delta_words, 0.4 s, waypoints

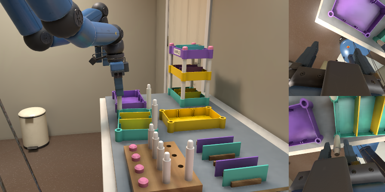R -100 266 936, 8 100 2, 18 0 -98, 36. L -197 177 1138, 0 100 0, 46 0 -89, 94. Base. Camera 394, 0 29 96, 100 0 0

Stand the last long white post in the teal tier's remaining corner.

R right 3 up 51 near 7 tipright 1 L right 0 B500500500
